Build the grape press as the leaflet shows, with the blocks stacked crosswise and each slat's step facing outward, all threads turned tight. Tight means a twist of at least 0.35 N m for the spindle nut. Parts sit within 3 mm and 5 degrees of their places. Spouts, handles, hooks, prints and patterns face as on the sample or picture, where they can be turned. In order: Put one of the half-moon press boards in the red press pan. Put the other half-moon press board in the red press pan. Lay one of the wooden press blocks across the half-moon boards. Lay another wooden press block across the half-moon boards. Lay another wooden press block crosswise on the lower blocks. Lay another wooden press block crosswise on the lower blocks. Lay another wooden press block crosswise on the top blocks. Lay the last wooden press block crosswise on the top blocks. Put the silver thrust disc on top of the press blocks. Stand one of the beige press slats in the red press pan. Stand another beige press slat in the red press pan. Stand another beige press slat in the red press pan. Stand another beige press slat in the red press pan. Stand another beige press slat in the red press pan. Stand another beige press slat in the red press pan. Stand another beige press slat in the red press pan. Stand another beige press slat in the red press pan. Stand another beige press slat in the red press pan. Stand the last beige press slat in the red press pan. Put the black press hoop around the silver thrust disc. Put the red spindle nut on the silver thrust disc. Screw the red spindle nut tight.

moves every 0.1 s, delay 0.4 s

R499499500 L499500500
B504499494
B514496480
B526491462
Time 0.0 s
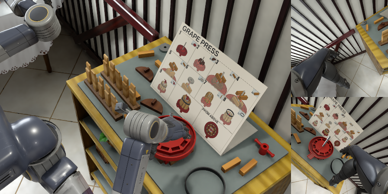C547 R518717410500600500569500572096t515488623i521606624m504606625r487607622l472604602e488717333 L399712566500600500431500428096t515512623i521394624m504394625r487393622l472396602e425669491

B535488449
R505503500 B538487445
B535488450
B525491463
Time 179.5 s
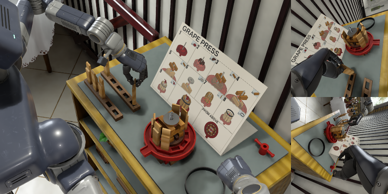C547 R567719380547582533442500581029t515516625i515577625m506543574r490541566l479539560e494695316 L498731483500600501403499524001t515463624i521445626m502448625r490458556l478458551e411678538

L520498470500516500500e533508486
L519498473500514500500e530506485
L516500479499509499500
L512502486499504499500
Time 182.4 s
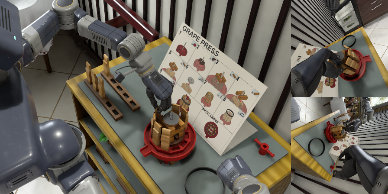C547 R567719380547582533442500581029t515516625i515577625m506543574r490541566l479539560e494696316 L516734457503600499421503561002t514463624i521447625m506446625r490457556l478458551e436685527

hold
hold
hold
L498500501t501485495i498507497m500507497
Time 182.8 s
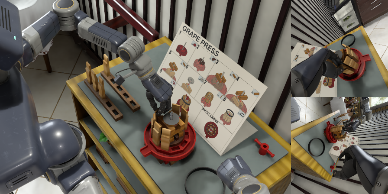C547 R567719380547582533442500581029t515516625i515577625m506543574r490541566l479539560e494696316 L516737457503600499421503561002t514463624i524447625m506446625r490457556l478458551e436687527

L498499501t499500500i500501500m500501500
Lt500501500i500499500m500499500
L499497500t500502500i500497500m500497500e502495499
L499490500t500503499i500496499m500496499
L497482501t500507500i500491500m500491500r500501502l500501501
L489481507500497500500t500513500i500485500m500485500r501503503l501502504
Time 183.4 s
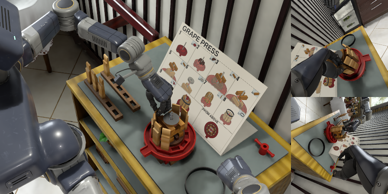C547 R567719380547582533442500581029t515516625i515577625m506543574r490541566l479539560e494696316 L516737458503600499421503561004t514465624i524446626m506446626r490457556l478458551e436687527

L481484516500493500500t501509500m500488500r500501505l500501503
L473489524500489500500r500501504l501502505e470487516
L467494528500485501500l500500503e462485518
L466497529500483501500r500500502l500500503e460487516
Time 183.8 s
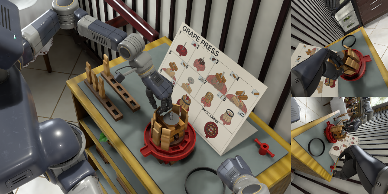C547 R567719380547582533442500581029t515516625i515577625m506543574r490541566l479539560e493695316 L515732458503600499420503560017t514470624i524439625m506438626r490458557l478458552e434683528

L467498528500482501500r500500502l500500502e462489512
L469499527500482501500r500500502e464491509
L470500526500482501500r500500502e463492508
L470499526500483501500r500500502l501500501e464492505
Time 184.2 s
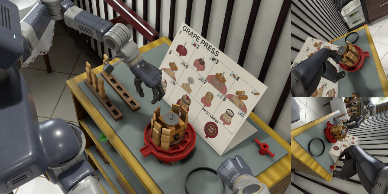C547 R567719380547582533442500581029t515516625i515577625m506543574r490541566l479539560e493695316 L503728469503600500410503544034t515477624i524429625m506429625r490459562l478460557e419677535

L470499526500483501500r500500502e464492503
L470500526500482501500e465498502
L470500526500482500500l500501501e466510501
L470499526500483500500e466512499
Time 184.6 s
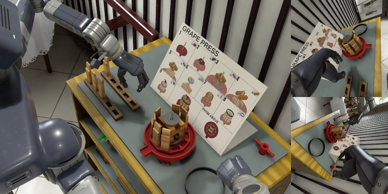C547 R567719380547582533442500581029t515516625i515577625m506543574r490541566l479539560e494695316 L492728479502600500402502522034t515478624i524429625m506429625r490459564l478460558e407674538

L470499526500483501500
L470500527500482501500
L470501527500482501500
L468504527500483501500e463499489
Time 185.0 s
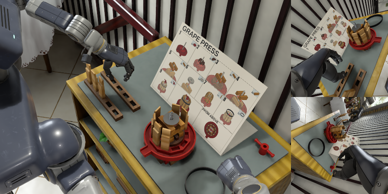C547 R567719380547582533442500581029t515516625i515577625m506543574r490541566l479539560e494695316 L478727492502600500400502492034t515478624i524429625m506429625r490459566l478461560e386676539

L468508527500483501500e462501488
L472514524500484500500e470506488
L479519519500487500500e480509491
L487521511500492501500
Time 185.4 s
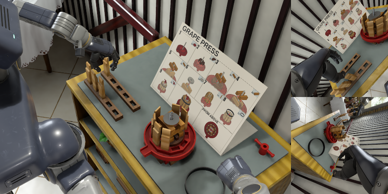C547 R567719380547582533442500581029t515516625i515577625m506543574r490541566l479539560e494695316 L465728504501600500406501466034t515478624i524429625m506429625r490459566l478461560e370676536

L495518504500495501500
L498511501
hold
hold
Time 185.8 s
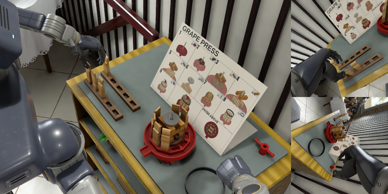C547 R567719380547582533442500581029t515516625i515577625m506543574r490541566l479539560e494695316 L455735514500600500416500446034t515478624i524429625m506429625r490459566l478461560e360680532

L499499499
L499501499t500497500i500503500m500504500
L499508500t500496500i500504500m500505500
L499516500500501499500i500504500m500505500
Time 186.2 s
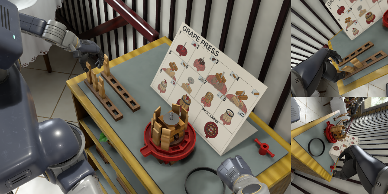C547 R567719380547582533442500581029t515516625i515577625m506543574r490541566l479539560e494695316 L454739514500600500417500444034t515478624i524429625m506429625r490459566l478461560e360682532

L499518500t500497500i500504500m500505500
L499514501t500497500i500504500m500505500
L499507500i500504500m500505500
L499502500t500497500i500504500m500505500
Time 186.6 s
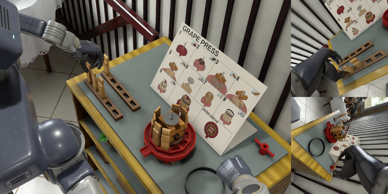C547 R567719380547582533442500581029t515516625i515577625m506543574r490541566l479539560e494695316 L454741514500600500417500444028t515475624i524432625m506433625r490459566l478461560e360685532

Lt500497500i500505500m500505500
Lt500497500i500505500m500505500
Lt500497500i500505500m500505500
Lt500496500i500505500m500505500
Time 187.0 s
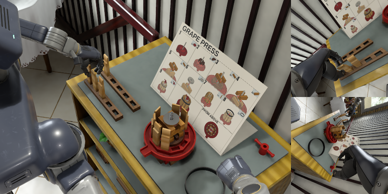C547 R567719380547582533442500581029t515516625i515577625m506543574r490541566l479539560e494695316 L454746514500600500417500445019t515472624i524437625m506439625r490459566l478461560e360688532

Li500505500m500505499
Lt500496500i499505500
Lt500496499i499502499l501500499
Lt501484495i498506497m500507496r500500498l501499498
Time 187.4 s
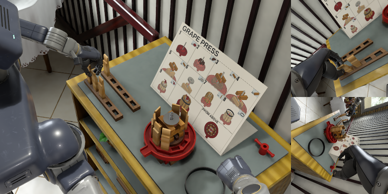C547 R567719380547582533442500581029t515516625i515577625m506543574r490541566l479539560e494695316 L454746514500600500417500445009t515468624i524443625m506445626r490459566l478461560e360688532

Lt503474489i497511494m499512493r500500497l501500497
L499498500t503473488i497513494m499513492r500500497l501500497
L499491499t503473488i497514494m498514492r500500497e502491501
Re500498500 L500483499r500500497l501500497e502485501
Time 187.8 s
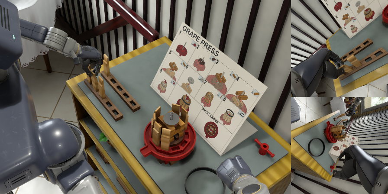C547 R567719380547582533442500581029t515516625i515577625m506543574r490541566l479539560e494695316 L454746514500600500417500445005t515466624i524446625m506447625r490459566l479461560e360688532

L506479499r500500497
L516479498500501500500i497513494r500500497l500500498
L532483498500504500500r500499497l500500498
L544488497500506500500e549493516
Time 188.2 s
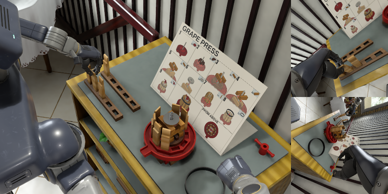C547 R567719381547582533442500581029t515516625i515577625m506543574r490541566l479539560e494695316 L454744514500600500417500445002t516464624i523447625m508448625r490460562l479461556e360684532

L550491496500506500500e556494513
L551492495500506500500m497514492r499499498l500499499e554496509
L551493495500507499500e551497504
L550493495500507499500
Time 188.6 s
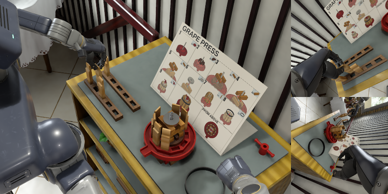C547 R567719380547582533442500581029t515516625i515577625m506543574r490541566l479539560e494695316 L465736513500600500415500448002t516464624i523447625m508448625r490459558l479461553e375680538

L550493495500507499500m500514493r500498499l500499499
L550493494500507499500
L549493490500507499500e546500491
L548493485500508500500e545497488
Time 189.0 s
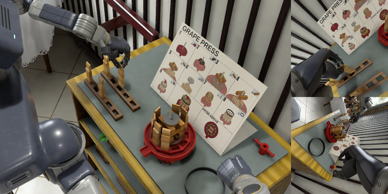C547 R567719380547582533442500581029t515516625i515577625m506543574r490541566l479539560e494695316 L488733511500600500410500457002t515464624i523447625m504448625r490458556l479460552e397679540

L544493478500508500500t502473488i497512495m496515491l500499500e544498485
L540493471500507499500e543500482
L535492464500507499500e540500480
L530493460500508499500i498514494m499514492e536499479
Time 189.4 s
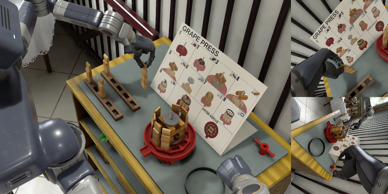C547 R567719380547582533442500581029t515516625i515577625m506543574r490541566l479539560e493695316 L510730507500600500406499467002t516464624i523447625m509448625r490457556l478459551e418679536

L526493457500508499500e534498477
L523493455501507499500e534499474
L522493454500507499500e531499473
L522493454500507499500e529498471
